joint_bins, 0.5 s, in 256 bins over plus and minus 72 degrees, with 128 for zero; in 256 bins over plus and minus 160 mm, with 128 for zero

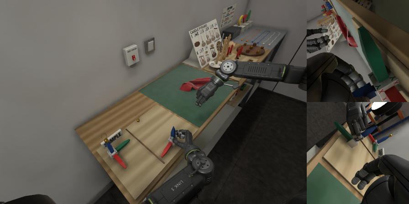R joints 66 39 -76 75 113 -61 -88, 561 -121 945, 21 16 -97, -26 96 10, 32, tips 12 17 105, 20 62 106, 6 62 105, -8 34 56, -18 33 50. L joints 31 39 -83 118 -42 -68 11, 468 94 912, 84 45 -30, -47 88 1, 10, tips 12 -26 104, 19 -49 105, 5 -49 105, -8 -36 47, -18 -35 43. Torso joints 792. Camera 151 293 1460, 70 -25 -67, -40 -91 -7

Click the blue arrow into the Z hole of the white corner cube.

128 128 128 127 128 128 128 103 128 128 128 128 128 128 128 128 128 128 128 128 128 128 128 128 128 128 127 128 129 128 0 128 128 128 128 128 128 128 128 128 128 128 128 128 128 128 128
